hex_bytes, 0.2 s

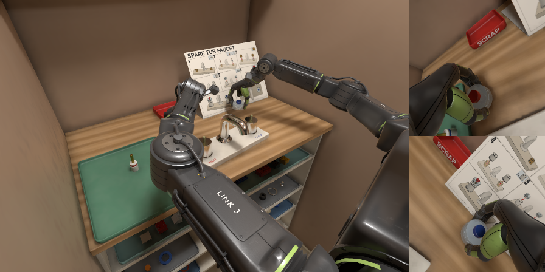R 148 443 880, 1 100 -1, -76 1 65, 45, tips 15 15 124, 24 75 125, 6 75 125, -10 42 56, -22 42 51. L -90 447 673, 1 100 -1, 62 -1 -78, 45, tips 15 -16 124, 23 -75 125, 5 -76 125, -10 -42 56, -22 -42 51. Base. Camera 505, -1 57 82, 100 1 0

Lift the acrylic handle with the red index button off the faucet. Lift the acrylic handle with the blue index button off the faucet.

7FC7FB950800800800AE98008008008008008008008008008058157F7800800800809803908800800800AF1800800800800800800800800800800800800800800800800800800
